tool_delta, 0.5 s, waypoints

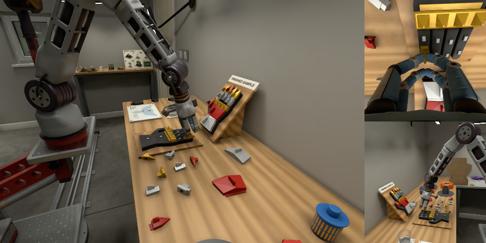R 36 348 647, 24 96 12, -33 -4 94, 0, tips 18 -8 145, 18 7 146, -18 5 145, -18 -5 145. Base. Camera 409, 0 43 91, 100 0 0

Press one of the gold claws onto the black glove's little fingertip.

R500500498500500500504t500497500i500503500m500503500r500497500 B500500500
